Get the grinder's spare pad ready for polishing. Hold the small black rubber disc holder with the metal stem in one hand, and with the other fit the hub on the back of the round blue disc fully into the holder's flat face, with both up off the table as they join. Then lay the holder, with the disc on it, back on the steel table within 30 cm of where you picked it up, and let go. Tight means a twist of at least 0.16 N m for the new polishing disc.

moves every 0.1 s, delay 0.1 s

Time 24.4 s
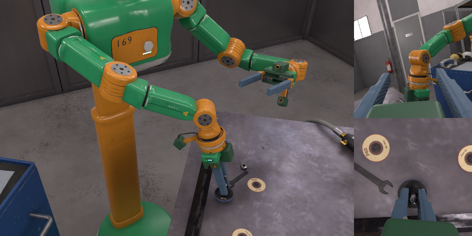C537 R533675402527596490466500406013e469600416 L548618434431482430428512569070e544624497

R497507500
R497505501
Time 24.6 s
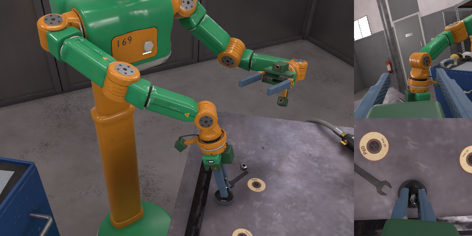C537 R533676402527596489466499406013e469601417 L548618434431482430428512569070e544624497

hold
hold
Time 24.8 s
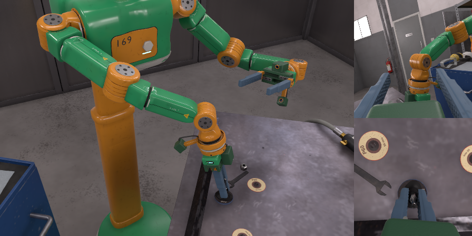C537 R533676402527596489466499406013e469601418 L548617434431482430428512569070e544624497

hold
R498502501500500500532
hold
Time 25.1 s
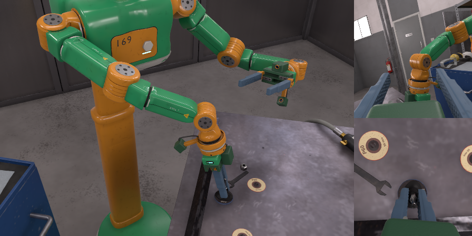C537 R533676402527596489466499406013e469601418 L548618434431482430428512569070e544624497

hold
hold
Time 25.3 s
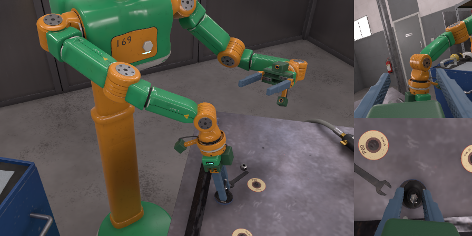C537 R533677402527596489466499406038e470602418 L548618434431482430428512569070e544624497

hold
hold
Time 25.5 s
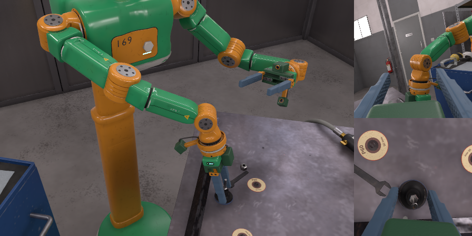C537 R533677402527596489466499406045e470602418 L548618434431482430428512569070e544624497

R497498501
hold
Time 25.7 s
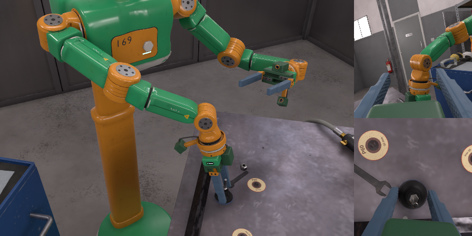C537 R533677402527596489466499406045e470602418 L548618434431482430428512569070e544624497

R497494500 L498499500
R497488501
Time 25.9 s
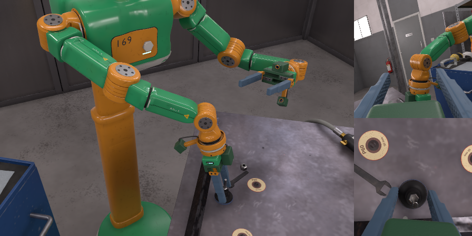C537 R533676402527596489466499406045e469601417 L548618434431482430428512569070e544624497

R497478501e497483490
R496468502
